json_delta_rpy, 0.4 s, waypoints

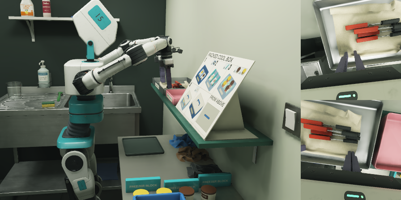R 525 -81 358, 13 2 -99, 0 -100 -2, 2. L 524 128 357, 8 0 -100, 0 -100 0, 24. Base. Camera 178 -1683 673, 14 96 -24, 99 -14 1

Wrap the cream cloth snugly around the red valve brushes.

{"right": {"position": {"x": 0.3, "y": -0.8, "z": -0.1}, "rotation": {"roll": 1.7, "pitch": -4.0, "yaw": 0.5}, "grip": 0.00}, "left": {"position": {"x": 6.0, "y": -0.4, "z": 18.2}, "rotation": {"roll": -0.6, "pitch": -0.2, "yaw": 3.8}, "grip": 0.24}, "base": {"forward": -0.1, "left": 0.0, "turn_left": 0.0}}
